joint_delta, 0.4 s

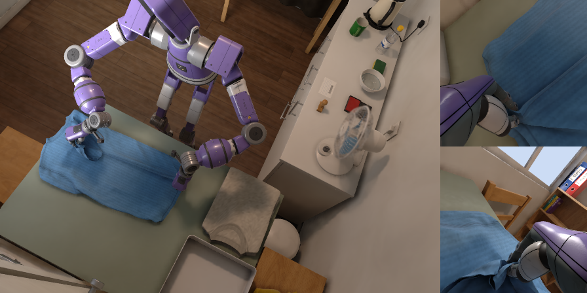R joints 77 42 -76 97 20 -97 108, 541 -261 863, 9 -11 -99, 58 -81 14, 0, tips 14 41 124, 21 51 126, 2 48 125, -13 47 121. L joints 77 55 -75 101 58 -70 48, 458 233 834, -40 0 -91, -91 1 40, 0, tips 15 -48 121, 22 -58 126, 4 -55 125, -12 -49 121. Torso joints 463. Base. Camera 957 378 2426, -42 -3 -91, -42 89 16

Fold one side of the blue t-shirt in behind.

R503498545443581536467500t506536481i498477489m503490494r500500500 Lt504476487i497523490m501510495r500500500 B500500500
